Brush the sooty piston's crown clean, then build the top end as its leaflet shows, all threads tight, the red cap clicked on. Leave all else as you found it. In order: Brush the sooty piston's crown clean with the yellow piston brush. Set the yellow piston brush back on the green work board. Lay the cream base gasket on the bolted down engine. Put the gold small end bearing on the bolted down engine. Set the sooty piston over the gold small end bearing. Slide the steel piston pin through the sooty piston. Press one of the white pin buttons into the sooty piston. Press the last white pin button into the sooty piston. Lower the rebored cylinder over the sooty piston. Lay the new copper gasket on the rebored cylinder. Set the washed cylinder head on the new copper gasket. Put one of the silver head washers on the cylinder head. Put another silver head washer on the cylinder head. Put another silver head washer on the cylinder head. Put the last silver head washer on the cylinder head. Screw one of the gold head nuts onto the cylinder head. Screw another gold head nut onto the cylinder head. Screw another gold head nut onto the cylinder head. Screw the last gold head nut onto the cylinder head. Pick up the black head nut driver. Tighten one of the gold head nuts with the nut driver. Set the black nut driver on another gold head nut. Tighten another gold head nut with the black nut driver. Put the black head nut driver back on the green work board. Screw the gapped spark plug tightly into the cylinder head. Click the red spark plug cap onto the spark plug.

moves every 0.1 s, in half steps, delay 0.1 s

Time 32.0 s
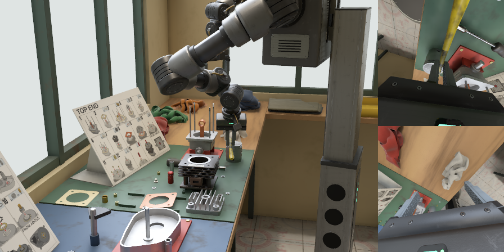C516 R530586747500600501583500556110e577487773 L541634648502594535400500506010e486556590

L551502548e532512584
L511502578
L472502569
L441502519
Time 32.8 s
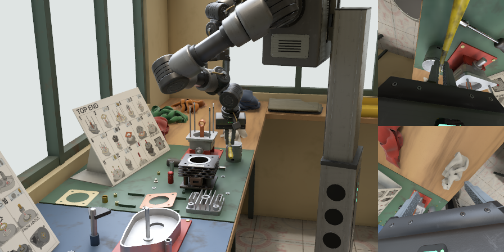C516 R530586747500600500583500556110e577487773 L540634649502594535400500506010e485556590

L561502513
L539502565
L498502582
L457502553
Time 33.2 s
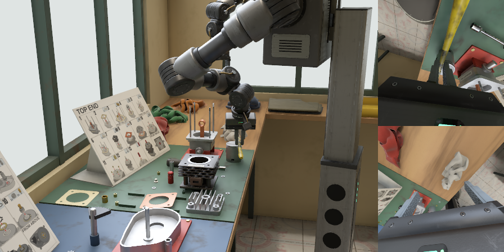C516 R531586747500600500583500556110e577487773 L547633654502594535400500506010e489558599

L435502502e468476462
L448504446e465486423
L482504415e475498419
L528502429e501516460
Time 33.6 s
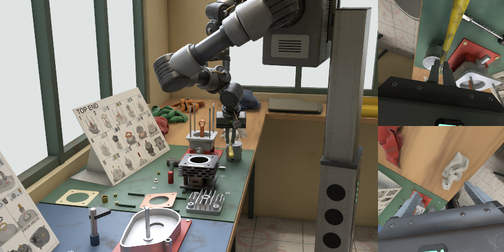C516 R530586747500600500583500556110e577487773 L539634654502594535400500506010e486555596

L556502472e520522520
L554502535e532518572
L527502576e526502584
L483502575e506484551
